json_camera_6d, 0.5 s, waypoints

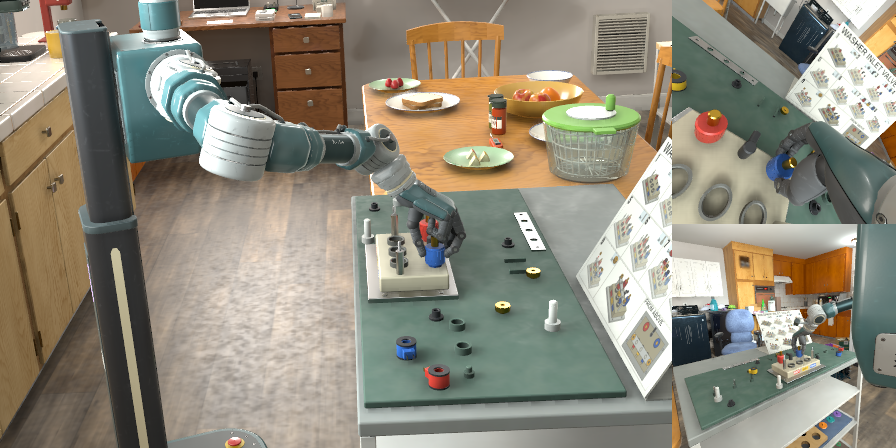R 178 44 1686, 5 93 38, 100 -3 -6, 27, tips 9 26 124, 24 66 125, 6 69 125, -11 43 56, -22 42 51. Base. Camera 1548, -5 -93 -36
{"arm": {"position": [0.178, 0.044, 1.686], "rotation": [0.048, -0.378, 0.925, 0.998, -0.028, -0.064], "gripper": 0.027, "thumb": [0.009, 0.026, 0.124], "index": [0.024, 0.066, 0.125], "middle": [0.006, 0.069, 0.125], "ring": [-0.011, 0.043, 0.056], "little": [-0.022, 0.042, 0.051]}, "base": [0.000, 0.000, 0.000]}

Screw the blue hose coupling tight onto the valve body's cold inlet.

{"arm": {"position": [0.179, 0.044, 1.687], "rotation": [0.573, -0.334, 0.748, 0.817, 0.171, -0.550], "gripper": 0.010, "thumb": [0.025, 0.061, 0.110], "index": [0.021, 0.050, 0.120], "middle": [0.005, 0.049, 0.117], "ring": [-0.011, 0.043, 0.055], "little": [-0.022, 0.042, 0.050]}, "base": [0.000, 0.000, 0.000]}
